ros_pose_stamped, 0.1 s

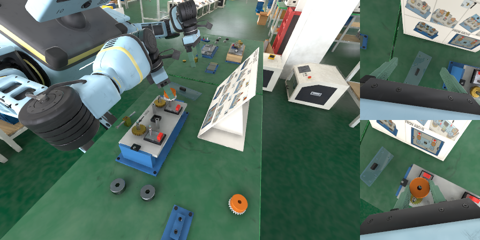R 456 40 170, 31 25 -92, 64 -77 0, 46. L 480 321 196, 31 0 -95, 1 -100 0, 110. Base. Camera 683 -446 533, -25 68 -69, 93 36 2
right_pose: {position: {x: 0.4561, y: 0.0402, z: 0.1703}, orientation: {x: -0.922, y: -0.331, z: -0.190, w: 0.067}}
right_gripper: {position: 0.0457}
left_pose: {position: {x: 0.4804, y: 0.3205, z: 0.1964}, orientation: {x: -0.988, y: -0.007, z: -0.157, w: 0.000}}
left_gripper: {position: 0.1100}
base: {forward: 0.0000, left: 0.0000, turn_left: 0.000}

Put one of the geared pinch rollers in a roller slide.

right_pose: {position: {x: 0.4568, y: 0.0393, z: 0.1628}, orientation: {x: -0.921, y: -0.331, z: -0.192, w: 0.067}}
right_gripper: {position: 0.0316}
left_pose: {position: {x: 0.4805, y: 0.3205, z: 0.1965}, orientation: {x: -0.988, y: -0.007, z: -0.157, w: 0.000}}
base: {forward: 0.0003, left: 0.0000, turn_left: 0.000}
